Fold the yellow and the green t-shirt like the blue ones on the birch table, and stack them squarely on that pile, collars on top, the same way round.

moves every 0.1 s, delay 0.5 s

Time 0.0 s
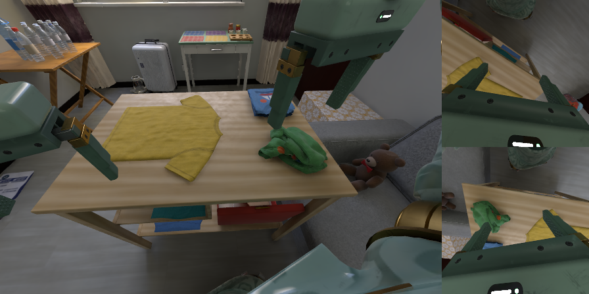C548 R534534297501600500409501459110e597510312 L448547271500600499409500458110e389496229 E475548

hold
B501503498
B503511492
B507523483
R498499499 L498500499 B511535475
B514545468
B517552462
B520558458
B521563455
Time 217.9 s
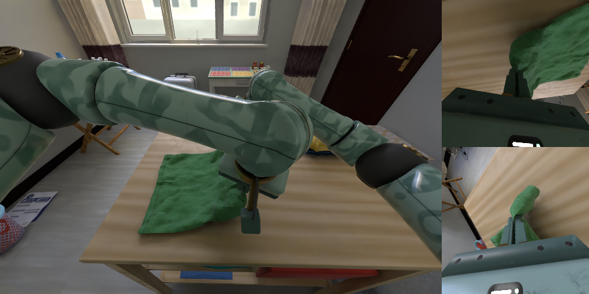C539 R513575367472585544584544468003e580551298 L513575303500594534409485539004e443515296 E500539

hold
hold
hold
hold
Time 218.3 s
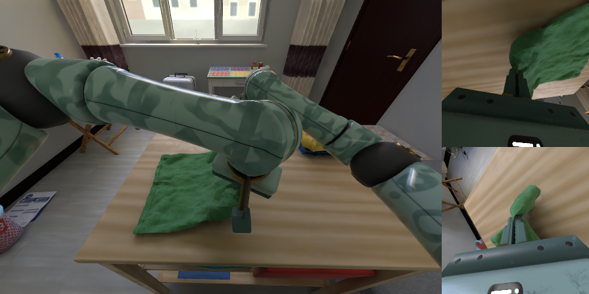C539 R511575368472585544584544468003e578550298 L511575303500594534409485539004e441515296 E500539

hold
hold
hold
hold
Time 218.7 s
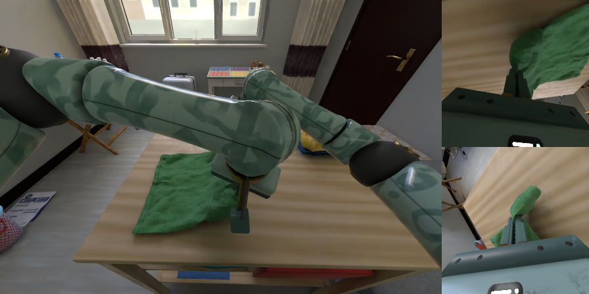C539 R510575368472585544584544468003e577550298 L511575303500594534409485539004e440515295 E500539

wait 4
R503501499 L503501499
R507503498500499500500 L506503498499500500500
R511505498 L511505497
R513506498499499500500 L514506497498500501500
R515507498 L516508496498500501500
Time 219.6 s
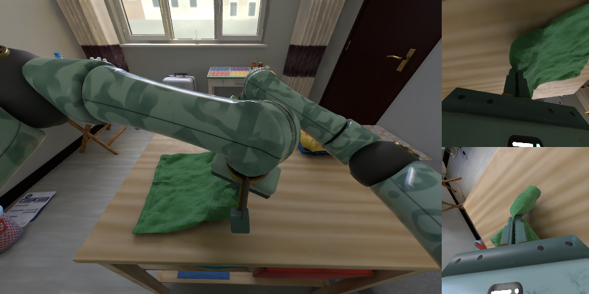C539 R510575368472585544584544468003e577550298 L511575303500594534409485539004e441515295 E500539

R518508498499499500500 L518508496498500500500
R520509497 L520509496498500500500
R521510497499499500500 L521509496497500501500
R522510497499499500500 L522510496497500501500
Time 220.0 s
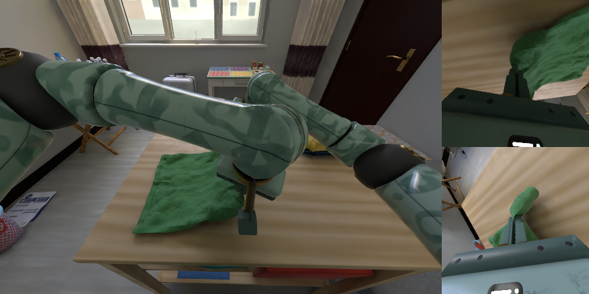C539 R513577367472586543585544469003e580551298 L514577302499594533409485539004e443515296 E500539

R522510497499499501500 L522510496497500500500
R522510497499498501500 L522510496497500500500
R521509497498498500500 L522509496497500500500e520514498
R520509497 L521509495
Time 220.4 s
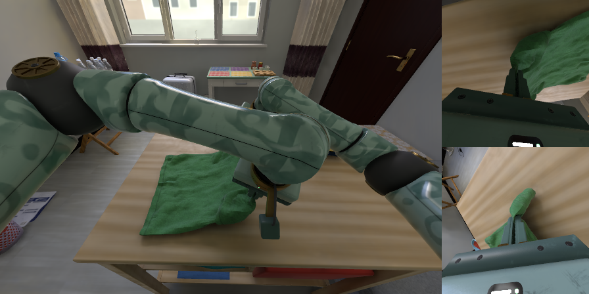C539 R521581366471586542585543470003e586554296 L522581301498595530409485540004e451518296 E500539

R519508498499499500500 L519509496498500500500
R517507498 L517508496498500500500
R515507498499500500500 L515507497498500500500
R512506498 L512505497498500499500
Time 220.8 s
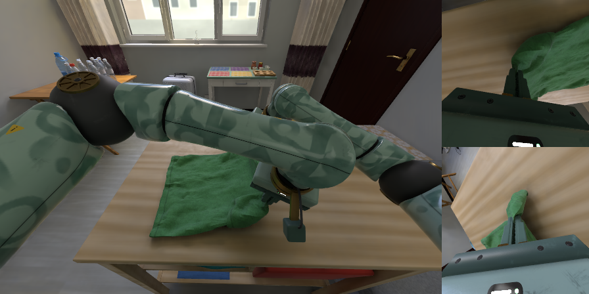C539 R530585365469587539585543471003e593557292 L531585300496596526410486540004e461521295 E500539

R510504498500499500500 L510504497
R505502499500499500500 L506502498
hold
hold
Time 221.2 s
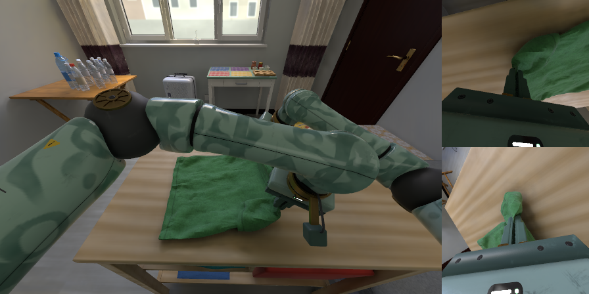C539 R538589364469587537586543471003e598559289 L538589299496597523410486540004e469526293 E500539

R500499500
hold
hold
hold
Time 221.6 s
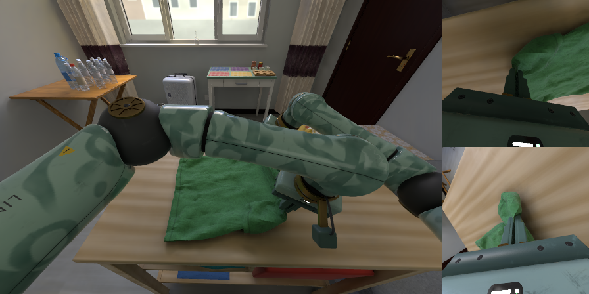C539 R541590363469588536586543472003e600560288 L542590299496597522409487541004e472528292 E500539

hold
hold
R499501500 L500501498
R499503501 L499504497499500500500
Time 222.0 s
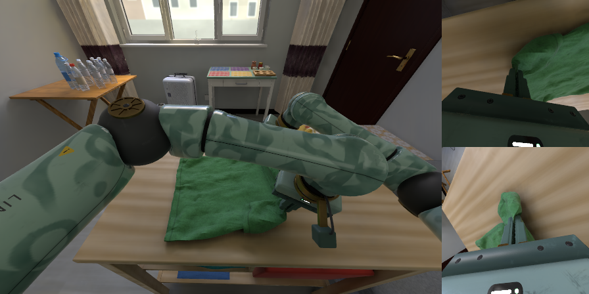C539 R541590363469588536586542471003e600560288 L542590299496597522409487541004e472528292 E500539

R498506501499500499500 L499507497
R498508501 L498508498
R498510500 L498510498499500500500
R498512499500500499500 L498512498
R498512499499500498500 L498512499
R498512500 L497512499499500500500
R498511500499501499500 L498511498
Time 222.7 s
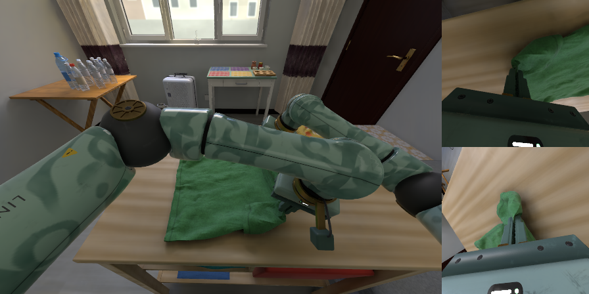C539 R541592364469588535586542471003e599560288 L541593298496598522409487541004e472529292 E500539

R498510500 L498510498
R498507500 L499508499
R498505500500500499500 L499506499499500499500
hold
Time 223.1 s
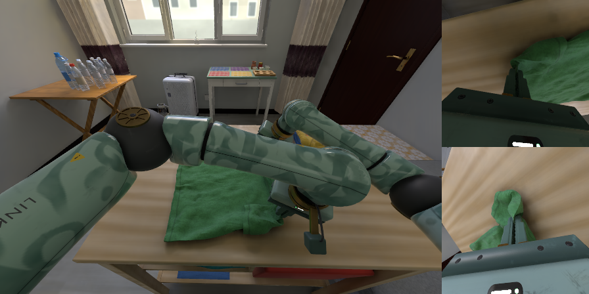C539 R540597364471589534587540471003e598562288 L540597298496598521409488541004e472532293 E500539

hold
R500499500500500500500
hold
hold
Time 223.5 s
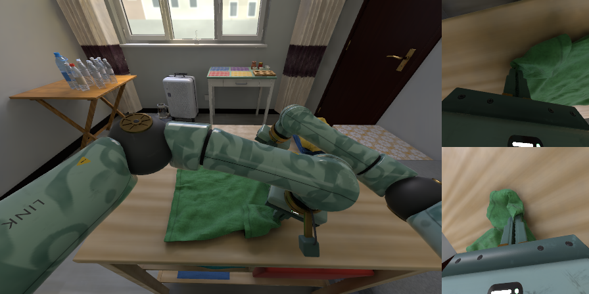C539 R539601364471590534587539470003e597564288 L540601298496598520409488541004e471534293 E500539

R500499500500500500533 L500500498499500500532
hold
hold
hold
hold
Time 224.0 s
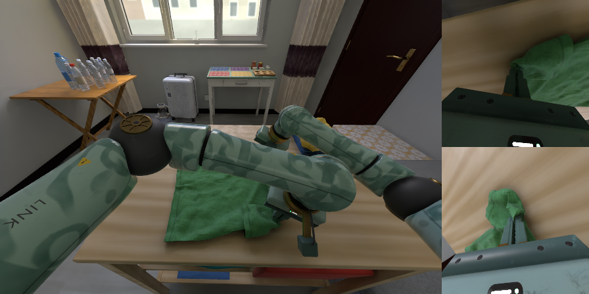C539 R539602364472590533587538470003e596564288 L540602298497598520409489541004e471535294 E500539

hold
R501499499 L500498500
R503494499 L503492500
R506489499 L507486500
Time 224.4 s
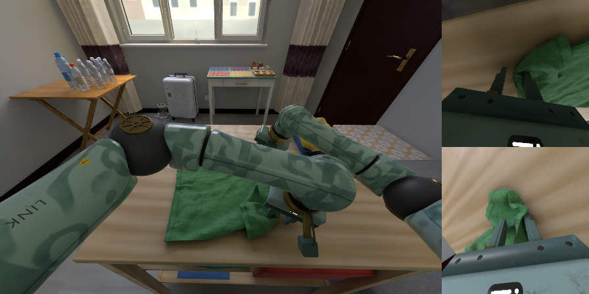C539 R539602364472590533587538470036e596564288 L540602298497598519409489541036e471535294 E500539

R508485499 L507481499501501500500
R509484499 L503478500501502500500
R509484498500501500500 L498476500500504500500
R509483498500503499500 L494475500500506500500
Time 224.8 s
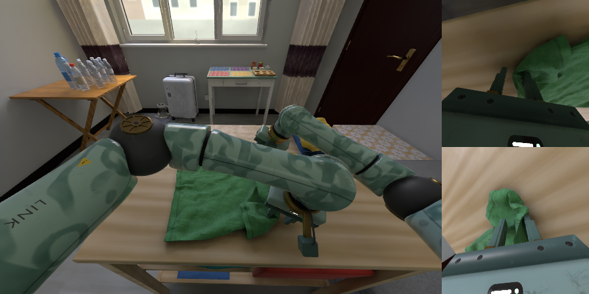C539 R539602364472590533587538470036e596564288 L540602298497598519409489541036e471535294 E500539

R510482496499504499500 L491474499500507500500
R511481495499504499500 L488474499500508501500
R512481493499505498500 L484478499499509501500e482492505
R512480492499505498500 L481482498499511501500
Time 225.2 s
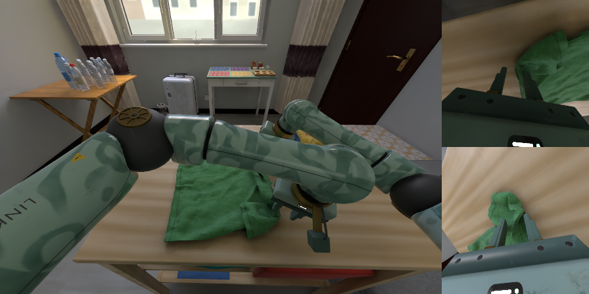C539 R542597363472590533587538470036e598562288 L542595298497598520410489542036e472531293 E500539

R512480490498505498500 L480487498498512501500
R512481489498506498500 L479489498498512501500
R510483489498508499500 L478491498498513502500
R509486490497509500500 L476492498498513502500
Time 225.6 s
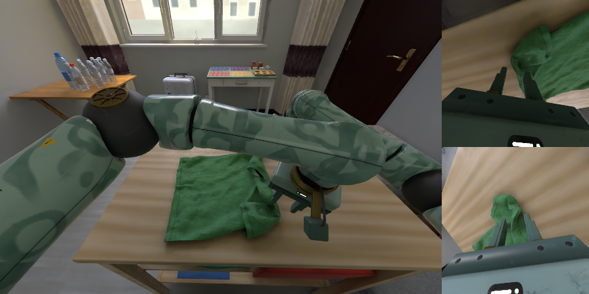C539 R547588362475591534586537465036e602556287 L538583298499598520415488552036e466524294 E500539

R508487490497509500500 L474493498497513502500
R507488489497510500500 L472493498497513502500
R506489489496510499500 L470493498497513502500e471504503
R507489489496510499500 L468493498497513502500e470505502
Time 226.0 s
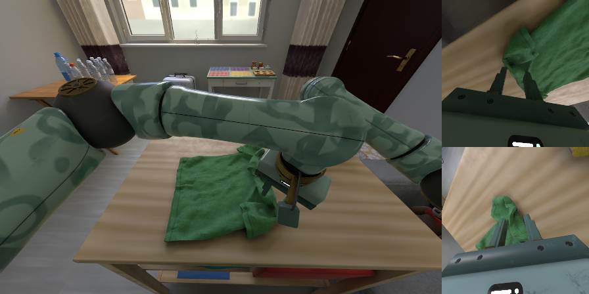C539 R552581359480592534584534458036e605552286 L531578297501598518424489564036e458523296 E500539

R507489488497510500500 L466494497497514502500e467506501
R507489488497510500500 L465495497497514502500e466504499
R506490488497510500500 L465495497497513502500e466505498
R505491487497509500500 L465495497498512502500
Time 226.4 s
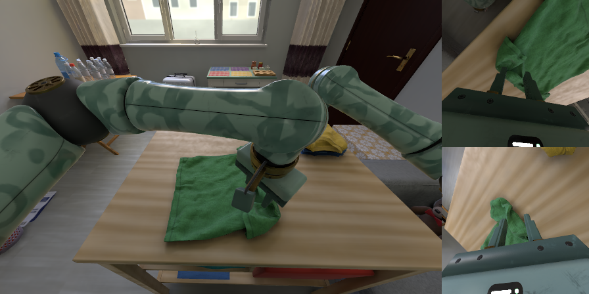C539 R555576354484593533577532445036e608548285 L520575297502599514438490578036e447523298 E500539

R506492487497509500500 L466497497498511502500
R505491487496509500500 L466497497498511502500
R504492487497509499500 L467497497497510502500
R504494487497509499500 L467498497498510502500
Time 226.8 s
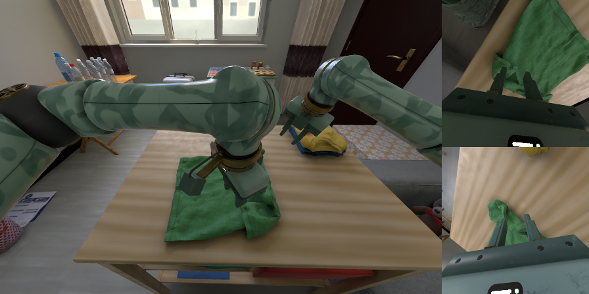C539 R558572350489595530568529433036e610543283 L506573296503599510455493589036e433526298 E500539

R504495488497509500500 L469498497498509501500e472508490
R503495488497508500500 L471498497498508501500
R502496488497507500500 L472499497498508501500
R502497488498507500500 L473499498499507502500
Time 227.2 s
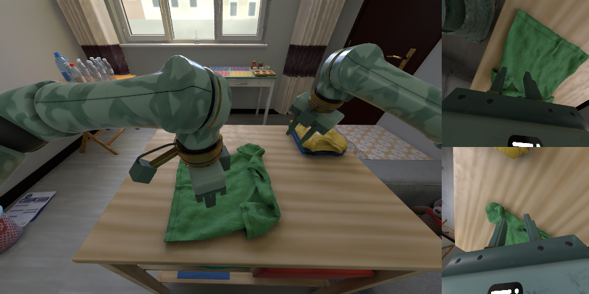C539 R560568345493596527558526423036e613538282 L492571294502600506471495596036e419527296 E500539

R502497489498507500500 L475499498499507502500
R501498489498507500500 L477499497499506501500
R500499489498506500500 L478500497498506501500
R500499491498505500500 L480500498499505501500
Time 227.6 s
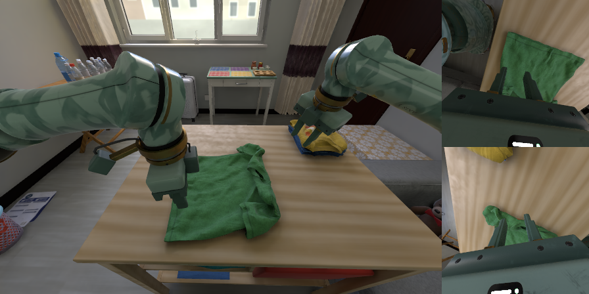C539 R562567340496597524548523415036e614535280 L479571294502600503484497599036e407530292 E500539

R501499494 L488499499
hold
hold
hold
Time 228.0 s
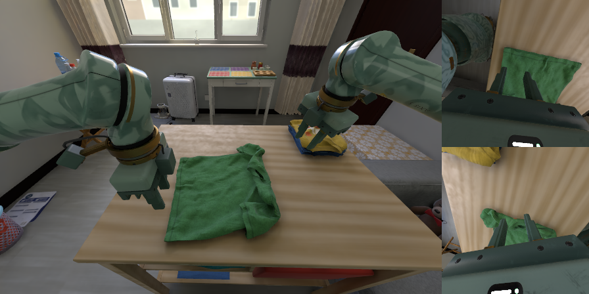C539 R563566335499598522539520410036e615532279 L468570293501600501495499600036e398532286 E500539

R498500499499504501500
R497502498498509501500
R497504497497511502500
R497504497497511503500
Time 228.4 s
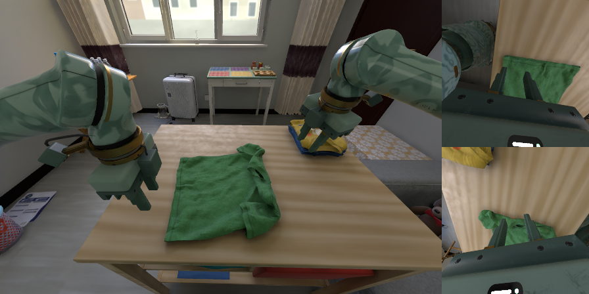C539 R563566333500598520535519408036e616531278 L463570292500600500499500600036e393532283 E500539

R497504497497512503500
R496505497497513503500
R496505496497514503500
R496505496497515503500
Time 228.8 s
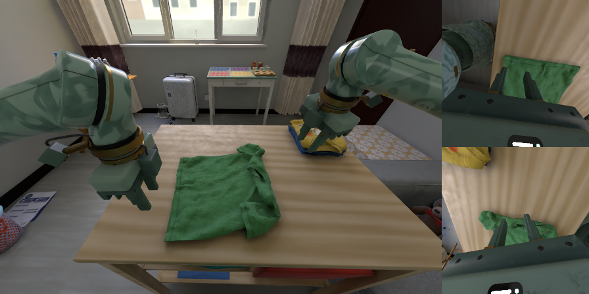C539 R562566333500598519529518406036e616531278 L463570292500600500499500600036e393532283 E500539

R496505496496516503500
R495505496496516504500
R495506496496516504500
R496506496496517504500
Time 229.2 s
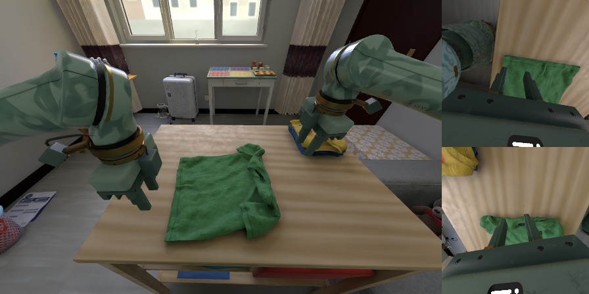C539 R561569332498599514509514401036e615530279 L463570292500600500499500600036e393532283 E500539

R496507496496518504500
R495506496496518504500
R495507496496518504500
R495506496495518504500
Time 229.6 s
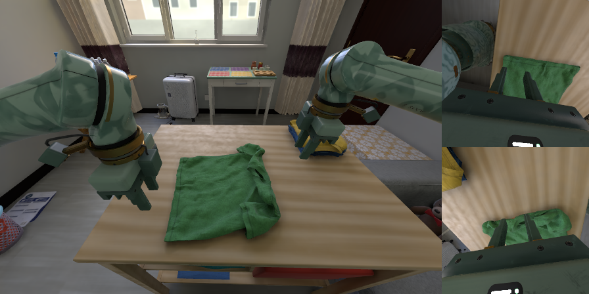C539 R559571330497599510489509401036e615529279 L463570292500600500499500600036e393532283 E500539

R495507496495518504500
R495506496496518504500
R495507495496518504500
R495506495496518504500
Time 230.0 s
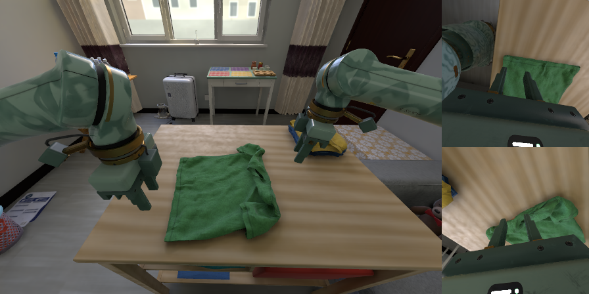C539 R557574329493600505464502407036e615529279 L463570292500600500499500600036e393532283 E500539

R495507496496517504500
R495506496496517504500
R496506496496517504500
R496506496496516504500
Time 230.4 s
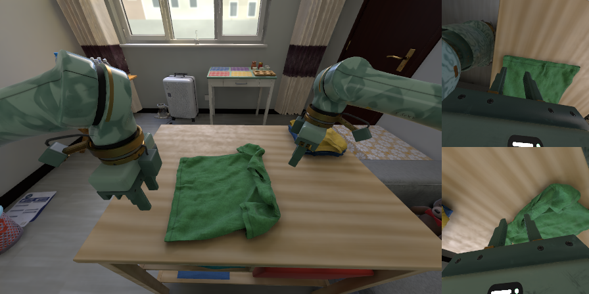C539 R555577327488599501441494420036e615529279 L463570292500600500499500600036e393532283 E500539

R496506496496515504500
R496505496496515503500
R496505497497515503500
R496504497497514503500
